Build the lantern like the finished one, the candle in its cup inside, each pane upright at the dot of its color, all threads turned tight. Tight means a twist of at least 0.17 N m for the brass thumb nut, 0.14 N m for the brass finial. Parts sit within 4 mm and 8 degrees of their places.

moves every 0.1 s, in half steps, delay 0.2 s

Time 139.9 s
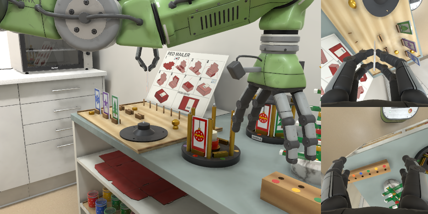C515 R549543366500600500467500594126t518426647i518574647m482574647r482426647e473493365 L489531536499600500400499496000t518507646i518493646m482493646r482507647e435481482

L561474414497554499500
L561474412497554499500
L557474413500554500500
L554474412500554500500
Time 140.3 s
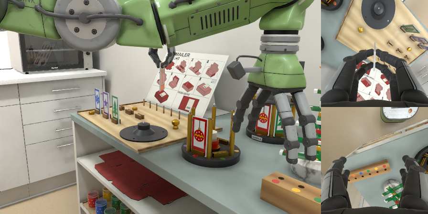C515 R549543366500600500467500594126t518426647i518574647m482574647r482426647e473493365 L504526517500600501407499537000t518507646i518493646m482493646r482507647e440479477

L553474408497554499500
L551474409497554499500
L547474408500552500500
L546474406499550498500
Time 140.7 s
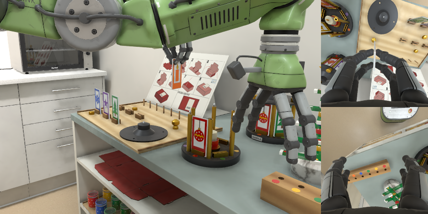C515 R549543366500600500467500594126t518426647i518574647m482574647r482426647e472493365 L517520498500600501430499571000t518507646i518493646m482493646r482507647e447477471

L544474405497544499500
L539474404498536501500
L534482412500524500500
L528494422499512498500
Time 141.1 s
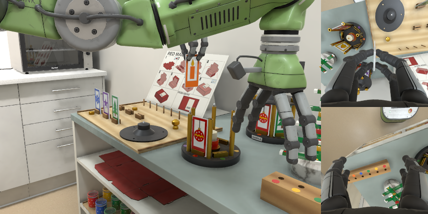C515 R549543366500600500467500594126t518426647i518574647m482574647r482426647e472493365 L528515477500600501461499592000t518507646i518493646m482493646r482507647e454473465

L517514447497506499500
L506534477
L501540496
L496536501
